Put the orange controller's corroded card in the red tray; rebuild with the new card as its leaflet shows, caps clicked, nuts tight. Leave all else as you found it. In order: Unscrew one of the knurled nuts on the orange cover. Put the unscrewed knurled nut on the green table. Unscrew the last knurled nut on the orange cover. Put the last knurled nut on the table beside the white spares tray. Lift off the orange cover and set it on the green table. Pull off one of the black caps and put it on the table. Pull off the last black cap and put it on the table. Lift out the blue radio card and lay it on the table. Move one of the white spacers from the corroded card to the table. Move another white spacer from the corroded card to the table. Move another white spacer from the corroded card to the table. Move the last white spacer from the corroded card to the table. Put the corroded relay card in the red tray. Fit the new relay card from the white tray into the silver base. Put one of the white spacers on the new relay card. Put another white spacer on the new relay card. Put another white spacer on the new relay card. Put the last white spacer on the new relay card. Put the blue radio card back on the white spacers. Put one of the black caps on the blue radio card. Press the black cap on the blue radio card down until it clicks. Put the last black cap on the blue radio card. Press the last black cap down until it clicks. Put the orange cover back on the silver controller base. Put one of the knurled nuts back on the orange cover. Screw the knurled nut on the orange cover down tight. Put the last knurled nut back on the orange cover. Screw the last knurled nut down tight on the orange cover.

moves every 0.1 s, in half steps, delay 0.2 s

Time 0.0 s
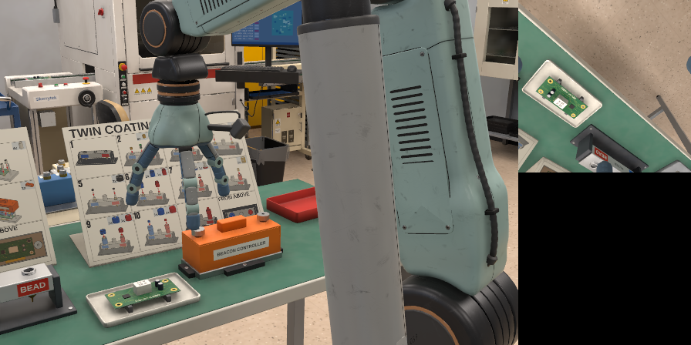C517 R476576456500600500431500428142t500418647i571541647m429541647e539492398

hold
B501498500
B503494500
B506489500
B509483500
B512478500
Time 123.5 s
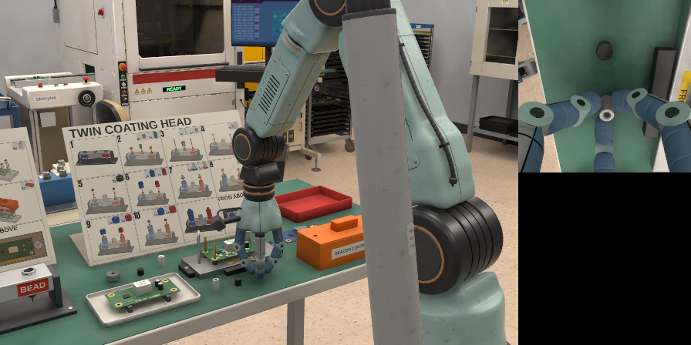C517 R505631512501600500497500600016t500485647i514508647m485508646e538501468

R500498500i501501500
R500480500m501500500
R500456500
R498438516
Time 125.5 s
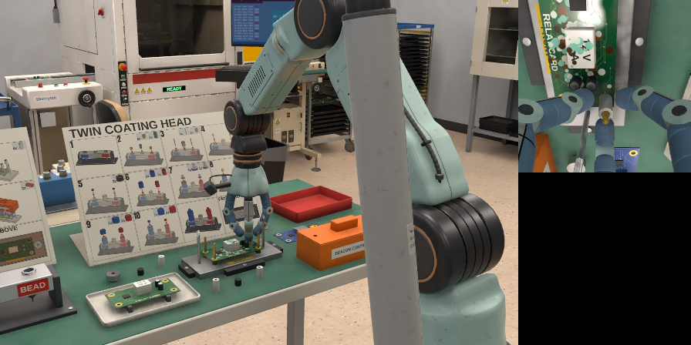C517 R499624543500600500496500600023t500481647i517510647m483510647e534510482

Ri495497500
Rt500505500i495497500m504497500
Rt500505500i495497499m505497500
Rt500505500i494497499m505498500
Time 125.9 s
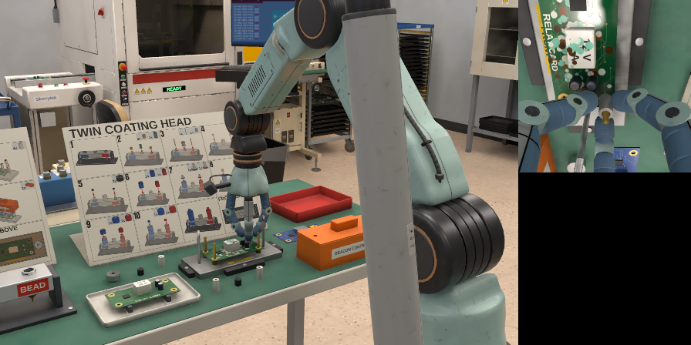C517 R499624543500600500496500600012t500486647i512507647m487507647e534510482

Rt500503500i499499499m501500499
Rt500503498i494497497m505497497
Rt500506496i490494494m509495494
Rt500508495i487493492m512493493
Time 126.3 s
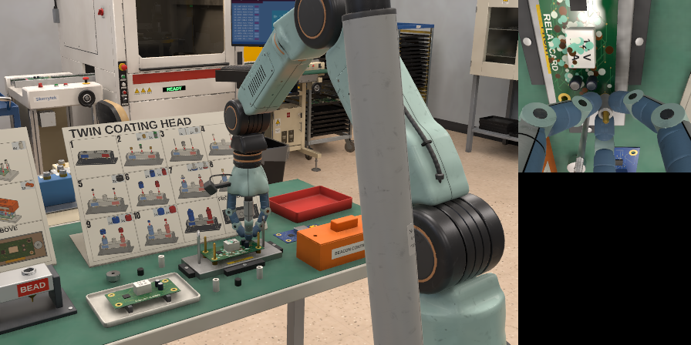C517 R499624543500600500496500600009t500489647i511506647m488507647e534510482

hold
R500486500
R500464500i488493493m511495494
R502442500
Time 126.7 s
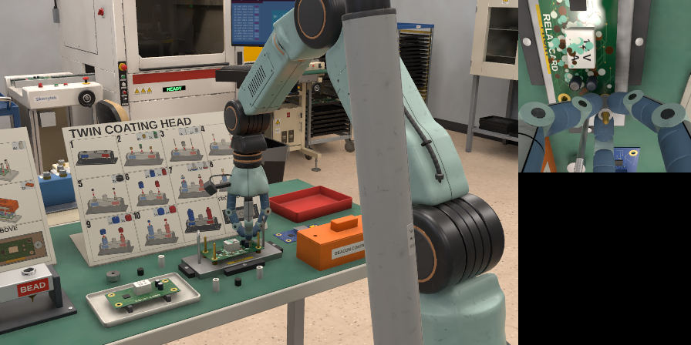C517 R499623543500600500496500600007t500489646i510506647m489505646e534509482

R502426500
R510424486
R522432464
R534468444
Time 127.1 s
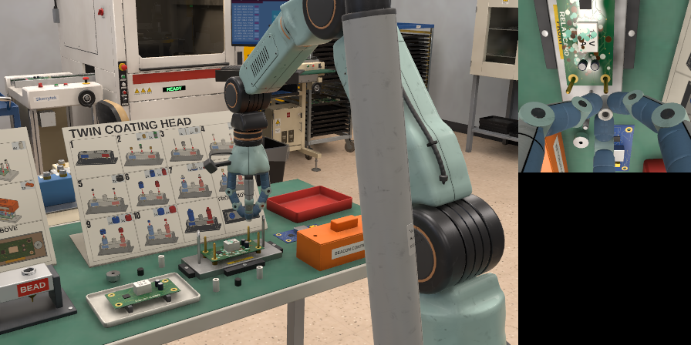C517 R500609541500600500496500600007t500489646i510505647m489506646e539504475

R544512430
R544546430
R540562434
R534572444
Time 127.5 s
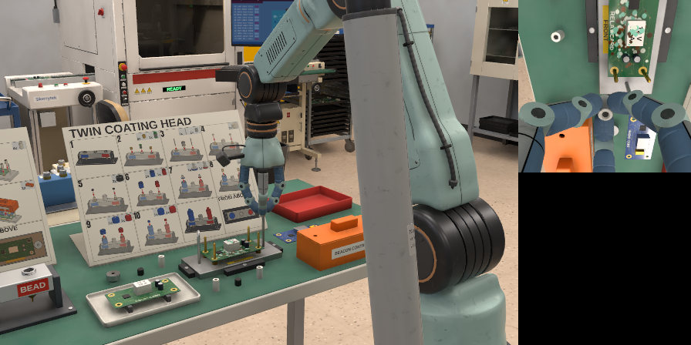C517 R508609528500600501496499600007t500489646i510505647m489506646e545498465

R528578456
R518572474
R506558490
R500538498
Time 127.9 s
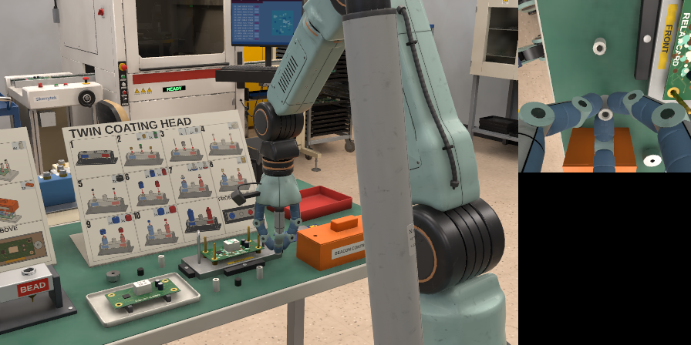C517 R515625518500600500497500600007t500489646i510505647m489506646e544499467

R500522500
R500510500
R500504500
hold
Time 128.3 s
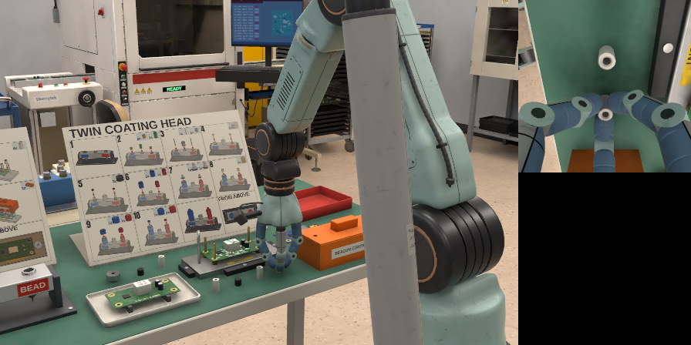C517 R515631518500600500497500600007t500489646i510505647m489506646e541501470

hold
Rt500505498i492496496m507497497
Rt500501499i498499499m502499499
Rt500498500i501501500m499501500
R500500500t500496500i503502500m497502500
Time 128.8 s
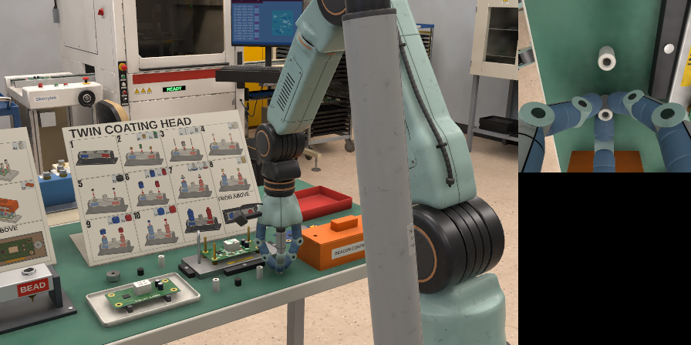C517 R515631518500600500497500600008t500489646i510506647m489506646e541501470

Rt500494500i506504500m494503500
Rt500486500i513508499m487508500
Ri511506500m490506500
Ri507504500
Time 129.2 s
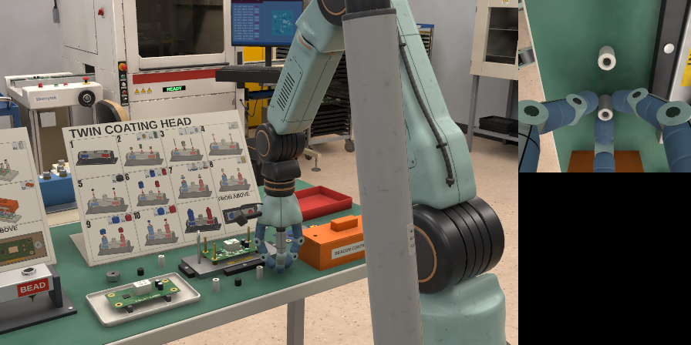C517 R515631518500600500497500600022t500481646i516509647m483509646e541501470

hold
hold
R500496500
R500484500
R494468504500508500500
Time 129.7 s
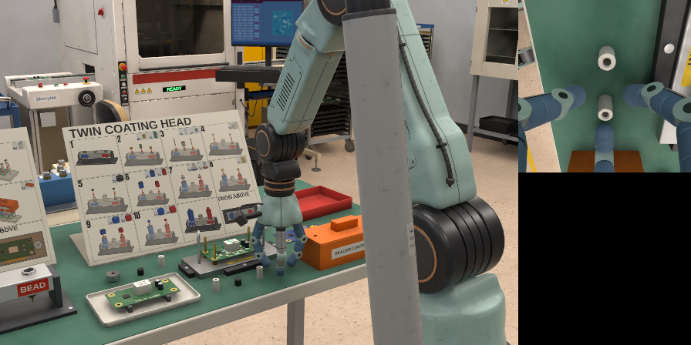C517 R515631518500600500497500600038t500473646i523513647m476513646e542500470

R474442516500532500500
R448426530500562500500
R428442542500588500500
R416470548500602500500
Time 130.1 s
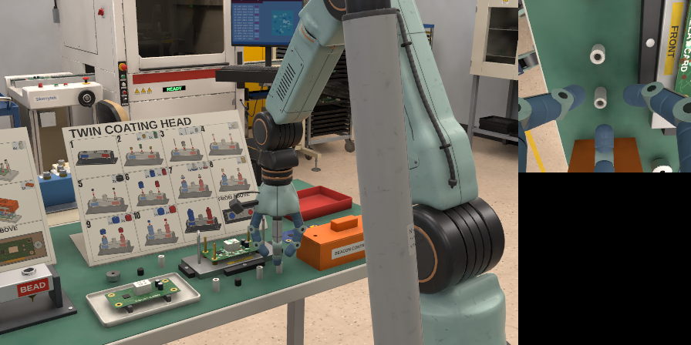C517 R511621520500600500514500599038t500473646i523513647m476513646e543498466

R416502550500602500500
R430526542500588500500
R460548522500550502500
R488552506
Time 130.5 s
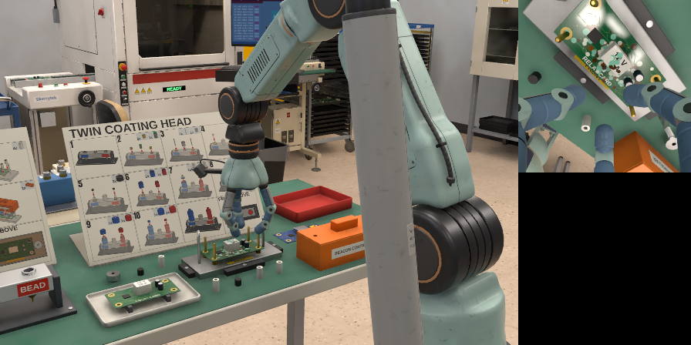C517 R493617530501600500576500565038t500473646i523513647m476513646e534505474

R500532500502502502500
hold
hold
Rt500501500i498499500m502499500
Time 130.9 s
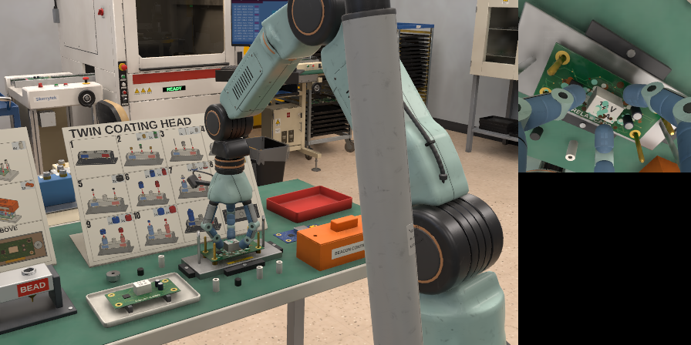C517 R490625532500600500585500553038t500473646i523513647m476513646e532508478

Rt500511500i490494500m510495500
hold
Rt500501500i498499499m502499499
Rt500503498i494497497m506496497
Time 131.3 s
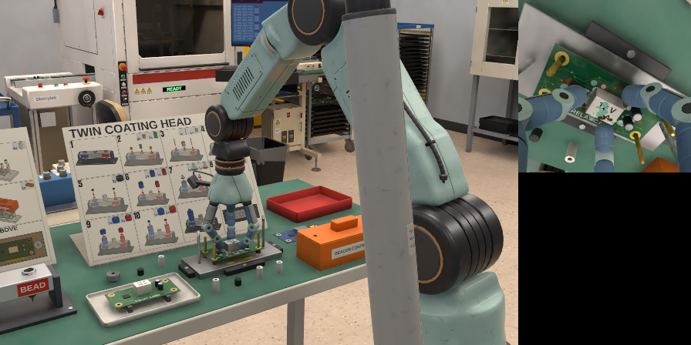C517 R490625532500600500585500553027t500479646i519511647m481511647e532508478

Rt500508496i489494494m511494494
Rt500511496i486492493m514492493
R500484500t500508497i488494494m512494494
R502458500t500505498i491496496m509496496
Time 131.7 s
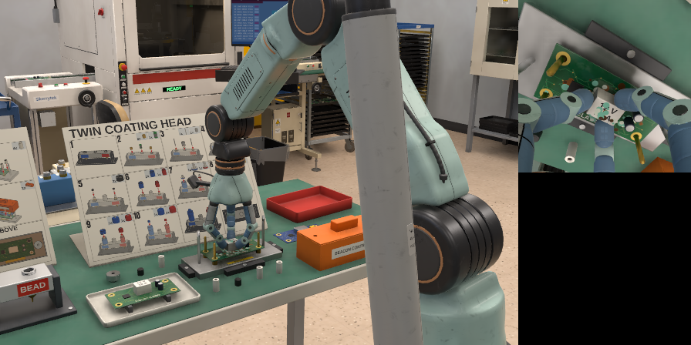C517 R490625532500600500585500553020t500481645i516508646m484509646e532508478

R502434500
R500416500
R506402510t500506498i490495496m510495496
R514392522t500507497i489495495m511494495
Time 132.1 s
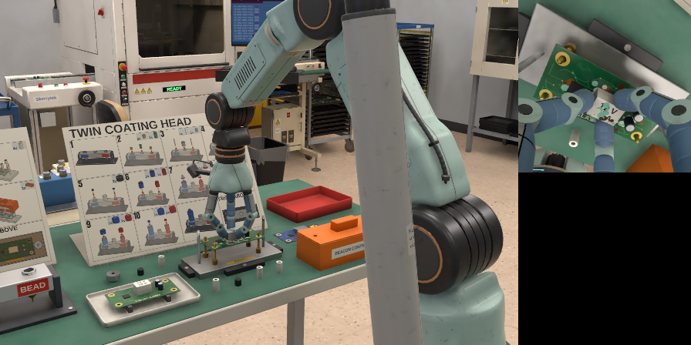C517 R490614532499600500585500553020t500481646i516508646m484509646e536504473

R528398544500498498500t500509497i487494494m513494494
R542416568t500509496i487494493
R552440588
R558462600t500508496
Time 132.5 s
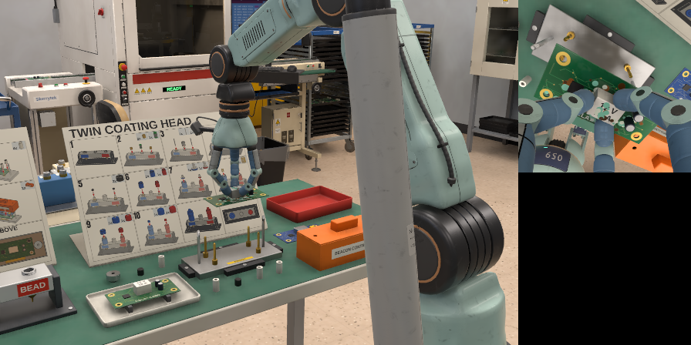C517 R495592539500600501584500554020t500482646i515508646m484509646e541501471

R564482604500498500500
R566496604
R564510604500498498500
R564520604
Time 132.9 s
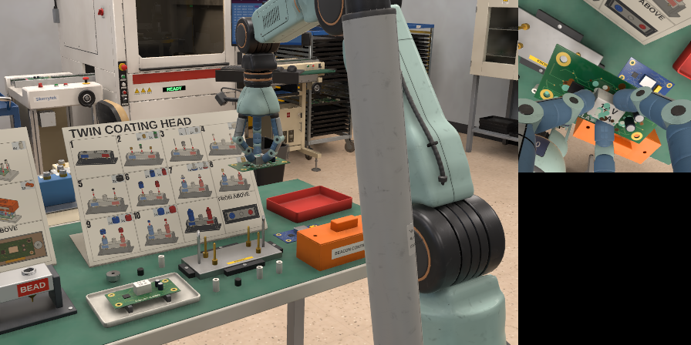C517 R508585560499600500584501555019t500482645i515508646m484509646e542507483

R562532602
R562540600502498500500
R558550596
R556562592502498500500
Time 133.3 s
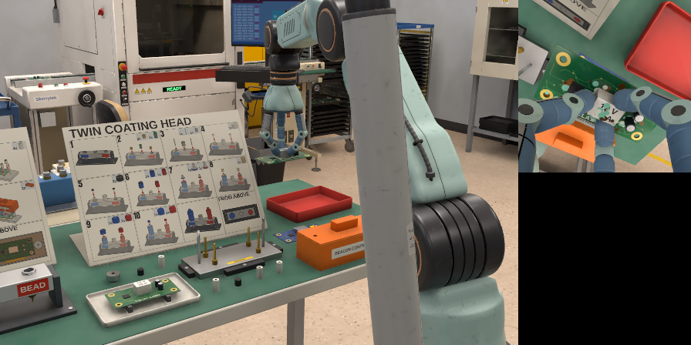C517 R522590583500600499583500556019t500482645i515508646m484509646e544521502

R550576582504498500500
R544590572506500500500
R530592550506500500500
R516588530
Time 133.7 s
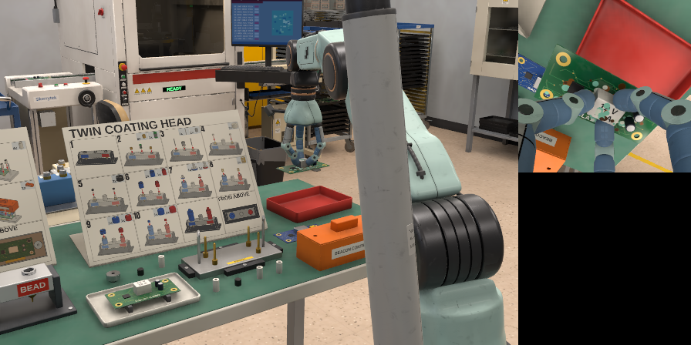C517 R534604602500600500582500557019t500482645i515508646m484509646e549542517

R506560514
R500524504
Rt500507497i488495494
Rt500504498i491497496m509496496
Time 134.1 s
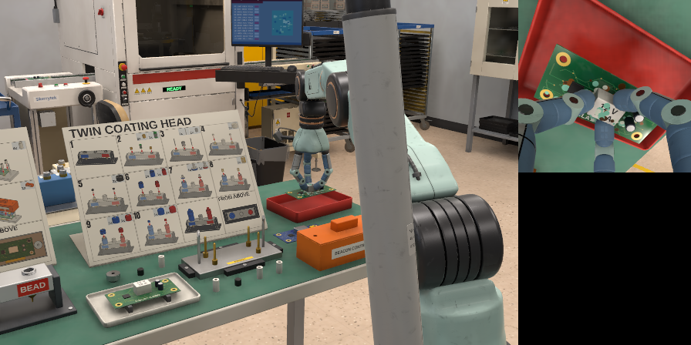C517 R537620608500600502582499557019t500482645i515508646m484509646e550549521

hold
R500508498500498500500
R500520492496496500500
R498534492496496500500
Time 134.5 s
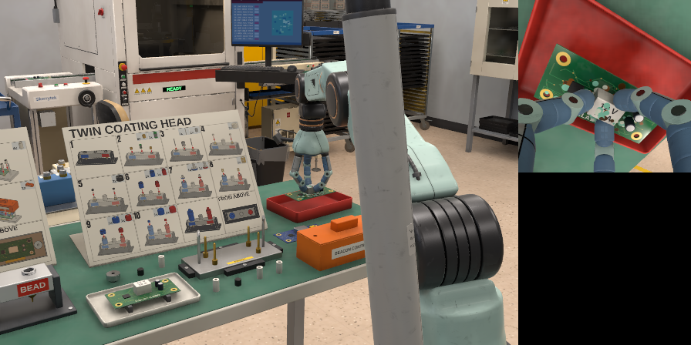C517 R537620608500600502582499557020t500482646i515509646m484509646e550548521

R498544496
R500540500
R502526500
R502514500
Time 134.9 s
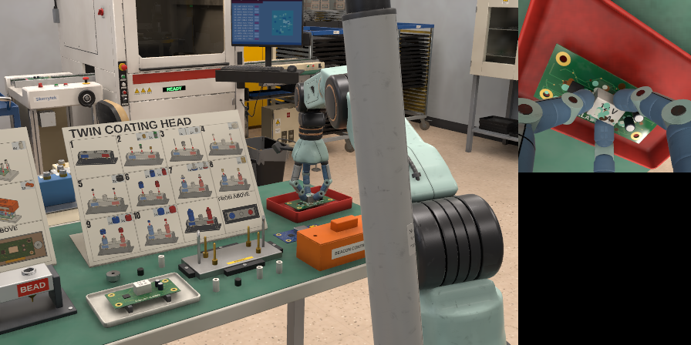C517 R537628607500600500581500559020t500482646i515509646m484509646e549550522

R500504500
hold
hold
Rt500503499i494498497m506498497
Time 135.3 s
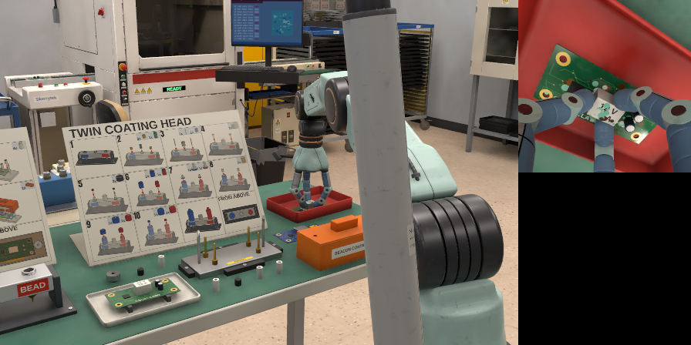C517 R537630607500600501581500559021t500481646i516509646m484509646e549551522

Rt500501500i498499500m502499500
Rt500498500i501501500m499501500
Rt500496500i503502500m497502500
Rt500494500i506504500m495503500
Rt500494500i507504500m494504500
Ri505503500
Rt500498500
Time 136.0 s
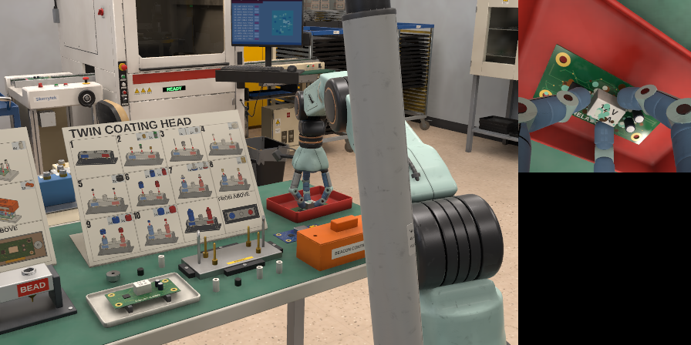C517 R537631607500600501581500559032t500475646i521512646m479512646e549551522

R500488500t500499501
R500452500
R498420496
R488404482
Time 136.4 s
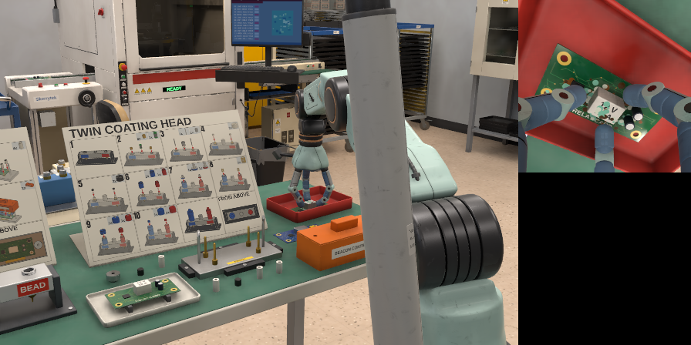C517 R537626607500600501581500559038t500473646i523513646m476513646e549549521

R472402464
R456416442
R446434426498502500500
R438450416
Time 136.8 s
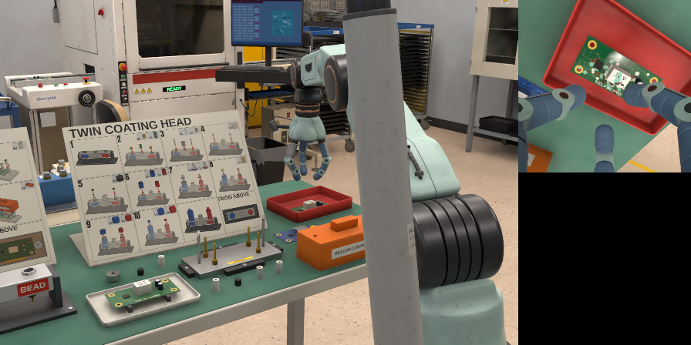C517 R531606599500600501581500559038t500473647i523513646m476514646e547535513

R434462410498502500500
R432472408
R430478408
R432484408498502500500
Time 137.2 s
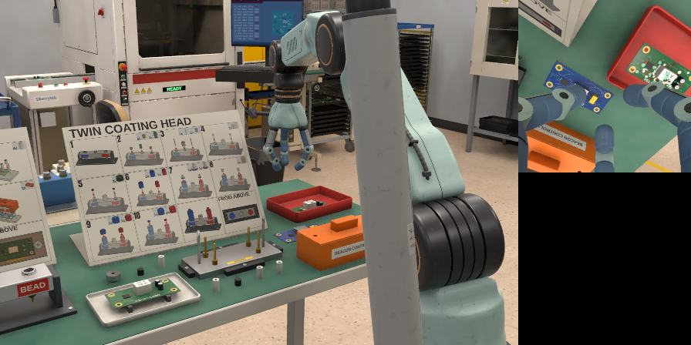C517 R517597580500600501582500558038t500473647i523513646m476514646e542518497

R432490408
R430494406498502500500
R430498406
R430502406500502500500
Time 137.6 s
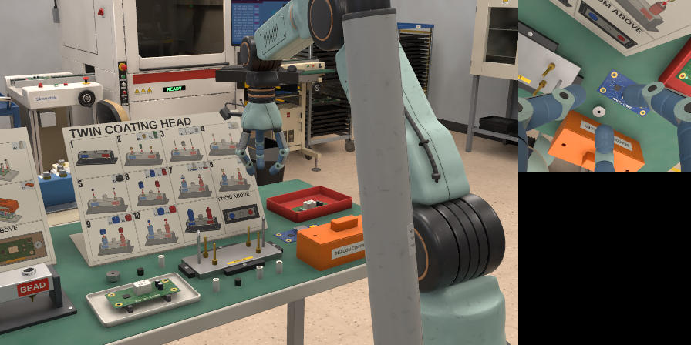C517 R502595560500600501582500557038t500473647i523513646m476514646e539509483

R432504408
R432506406
R432510408498502502500
R430514408
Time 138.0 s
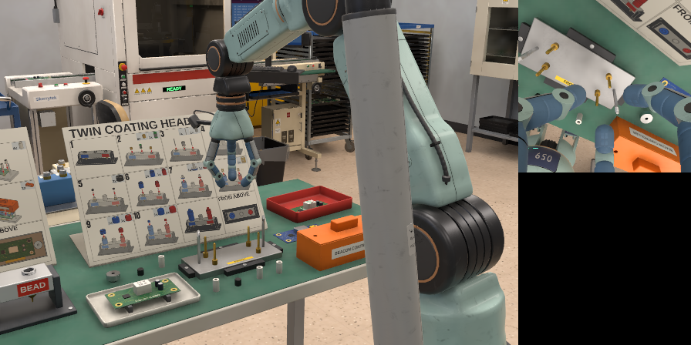C517 R487596539500600501583499556038t500473647i523513646m476514646e536504473

R430516408498502500500
R432518408
R432522410
R434528412498502502500
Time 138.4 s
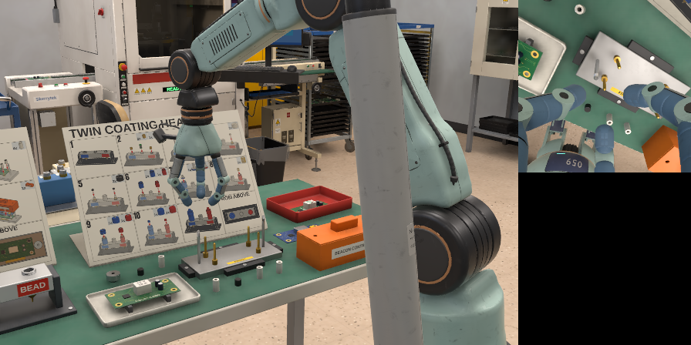C517 R472599518501600501584499554038t500473647i523513646m476514646e533502466

R434534412
R436540414500502502500
R440550420
R454558438
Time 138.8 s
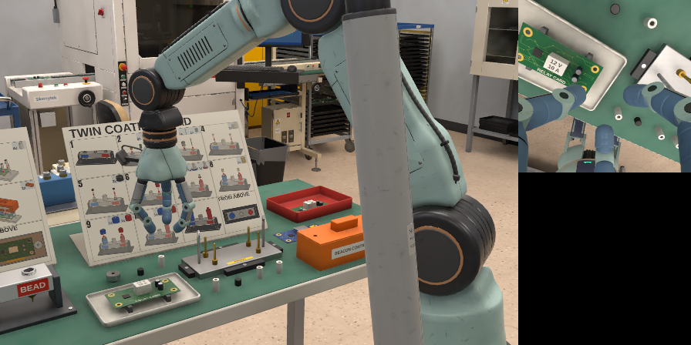C517 R457606499500600501585499553038t500473647i523513646m476514646e526504462

R470558460
R486534482
hold
hold
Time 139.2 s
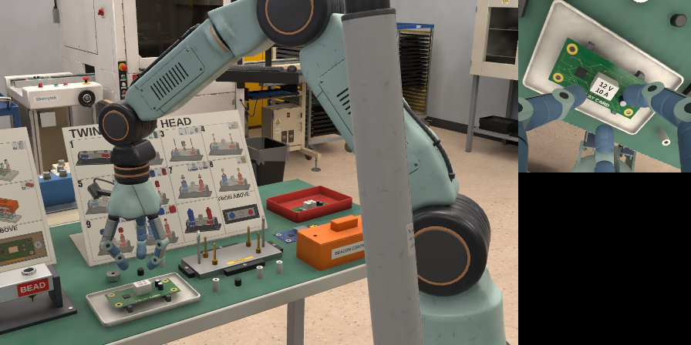C517 R450617489500600501585499553038t500473647i523513646m476514646e519508461

hold
R504512502
R508524502498502500500
R506536502
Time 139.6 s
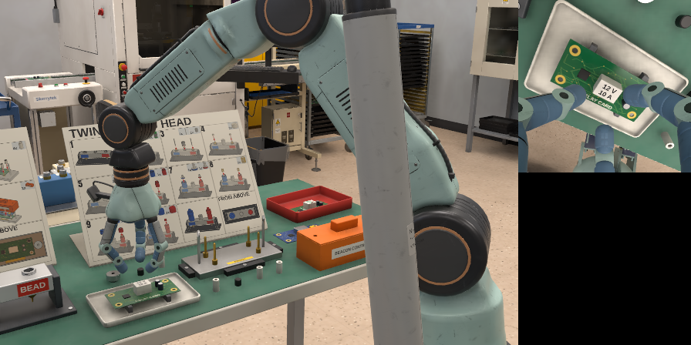C517 R450618489500600500585500553038t500473647i523513646m476514646e519508462

R502542500500500500500
R500534498
R500520500
R500508500
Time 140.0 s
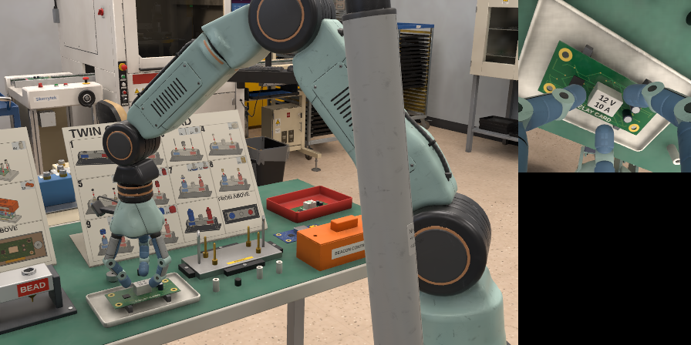C517 R451626489500600500585500553038t500473647i523513646m476514646e516511463

hold
hold
Rt500511500i491495500m510495500
hold
Rt500503499i496498500m505497500
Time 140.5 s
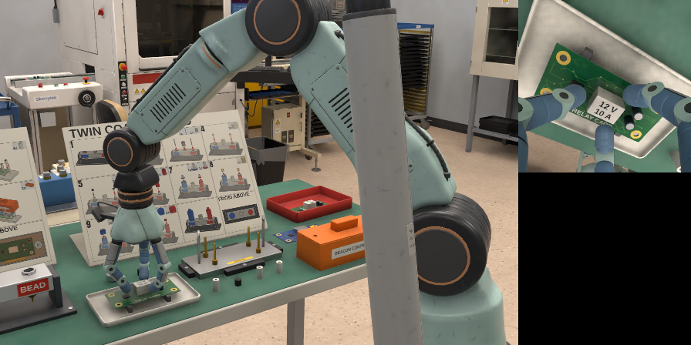C517 R451627489500600500585500553038t500474647i523513646m477513646e516511463

Rt500505498i495497498m505497498
Rt500508496i490495495m509494495
Rt500512496i486492493m513492493
R500490500t500509496
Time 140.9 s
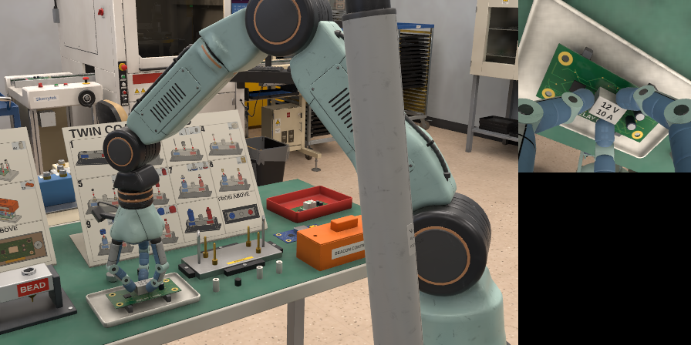C517 R451627489500600500585500553021t500482646i517509646m484509646e516511463

R500470500
R508442508
R520414524m513494494
R536406542
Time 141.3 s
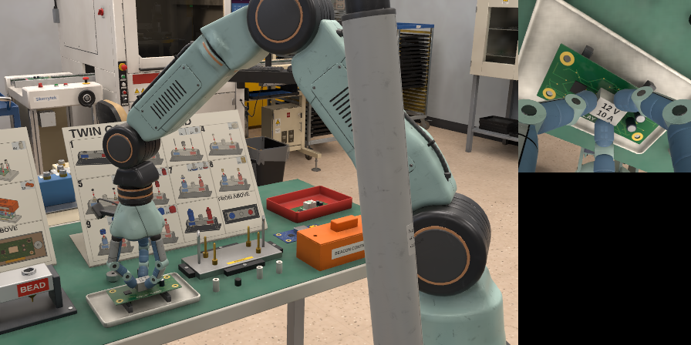C517 R451622489500600500585500553018t500484646i516509646m484508646e519508462

R552416556500500498500
R562432568
R568444576
R574456580
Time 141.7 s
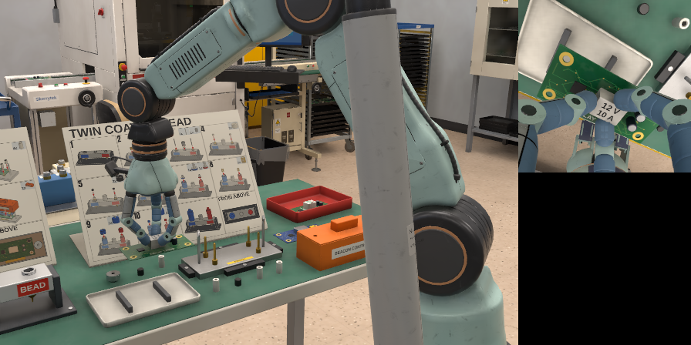C517 R460604499500600500585500553018t500484646i516509646m485509646e530502462

R576470582
R576490584500498498500
R576510586
R566540572
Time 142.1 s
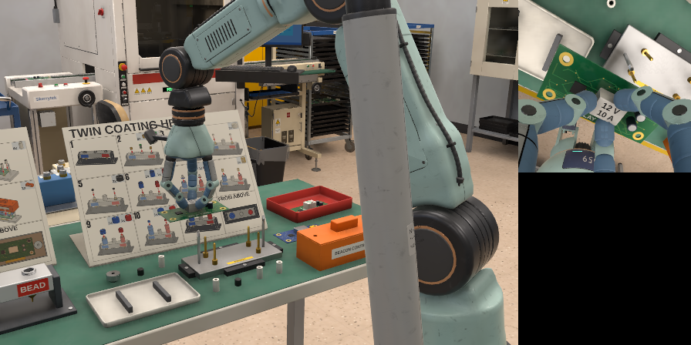C517 R476595517500600500585500553018t500484646i516509646m485509646e537500464

R546576550i488494494
R526586530
R510570512
R502542500
